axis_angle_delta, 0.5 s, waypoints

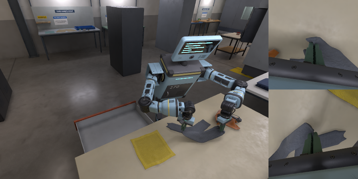R 489 -150 935, 1 0 -100, -67 -74 0, 3. L 556 143 930, 16 4 -99, 27 -96 0, 3. Base. Camera 1110 -700 1756, -81 21 -54, 23 97 2

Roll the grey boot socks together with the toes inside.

right position: -7.5 -2.8 -2.2; rotation: -0.07 0.09 0.99 6.9; gripper: 0.0
left position: -9.7 -1.8 -2.1; rotation: -0.24 0.73 0.64 10.4; gripper: 0.0
base: 0.0 0.0 0.0
